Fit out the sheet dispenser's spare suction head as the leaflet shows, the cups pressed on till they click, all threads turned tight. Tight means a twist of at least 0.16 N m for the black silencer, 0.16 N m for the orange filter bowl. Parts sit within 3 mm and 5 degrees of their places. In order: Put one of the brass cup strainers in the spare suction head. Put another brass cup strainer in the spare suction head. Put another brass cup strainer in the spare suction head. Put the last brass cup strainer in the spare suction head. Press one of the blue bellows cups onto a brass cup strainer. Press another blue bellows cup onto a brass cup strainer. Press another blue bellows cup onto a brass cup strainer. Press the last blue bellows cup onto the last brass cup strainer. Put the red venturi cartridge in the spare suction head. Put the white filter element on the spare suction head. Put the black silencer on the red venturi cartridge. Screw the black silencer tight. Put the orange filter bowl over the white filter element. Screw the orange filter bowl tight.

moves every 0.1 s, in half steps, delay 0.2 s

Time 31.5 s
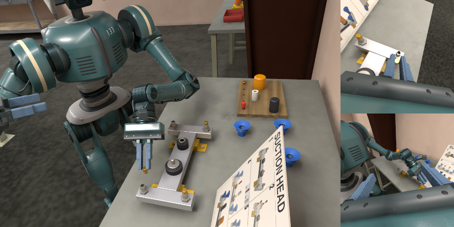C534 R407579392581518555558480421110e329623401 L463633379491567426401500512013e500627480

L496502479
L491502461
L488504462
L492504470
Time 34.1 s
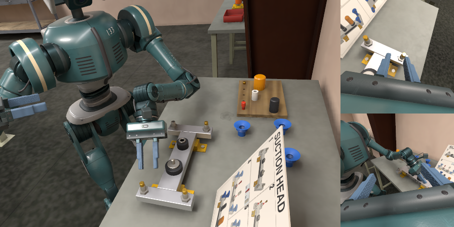C534 R407579392581518555558480421110e329623401 L468631380497567426400500504032e500626479

L571484591502480501500
L572490594502480501500
L573496592502480501500
L573500592502480501500
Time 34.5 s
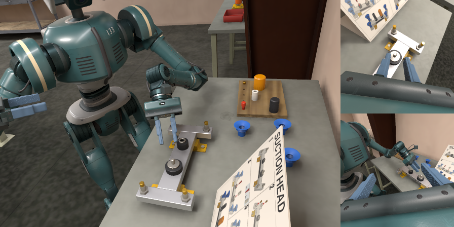C534 R407579392581518555558480421110e329623401 L481627397506567426400500491032e510628494

L573502592502480501500
L574502594500480500500e519492605
L574502594500478500500e515484609
L572504594502478501500e511472612
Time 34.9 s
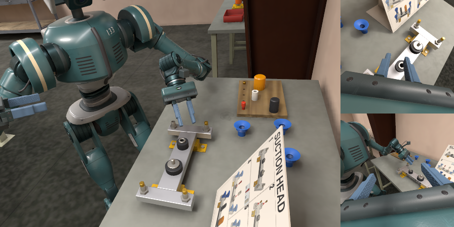C534 R407579392581518555558480421110e329623401 L499627419518568428403499475032e516627514

L574502594502480501500
L575502593500480500500
L573502592500480500500
L565502584500482500500
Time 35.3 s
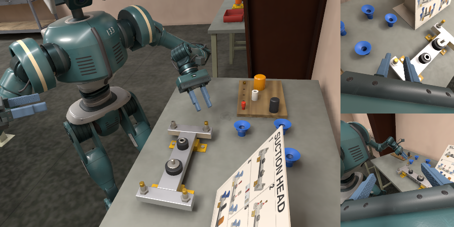C534 R407579392581518555558480421110e329623401 L512627437527568432407499463032e519621539

L561500575500482500500
L550500564500484500500
L537502549502490501500e489422550
L527504538502492501500e477482536
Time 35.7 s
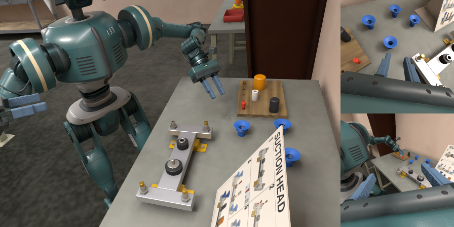C534 R407579392581518555558480421110e329623401 L528628457537568437414499449032e518603563

L525506537500492500500e460536530
L526506540500492500500
L534508550500490500500
L547516571500486500500
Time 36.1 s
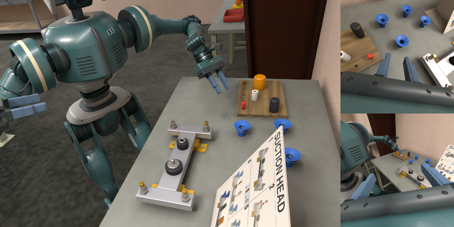C534 R407579392581518555558480421110e329623401 L534629464540568439417499444032e513597572

L556524591500482500500
L557528598500480500500e414534536
L554532599502478501500e423520531
L553534598502480501500e430516524
